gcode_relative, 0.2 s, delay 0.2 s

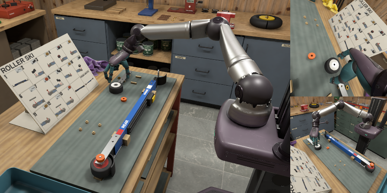R 647 -170 87, 0 0 -100, 76 65 0, 80, tips 15 0 125, 23 95 127, 6 95 125, -10 40 66, -21 39 60. Base. Camera 176 784 676, 27 -79 -55, -94 -33 1

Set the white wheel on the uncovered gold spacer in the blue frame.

G91 G1 X0.5 Y-0.3 Z-0.5 A-0.3 B-0.3 C-0.4 S82.2
M100 (thumb) -0.1 3.7 0.5
M100 (index) 0.5 1.4 -0.5
M100 (middle) 0.0 -1.6 0.8
M100 (little) -0.2 0.0 -1.2
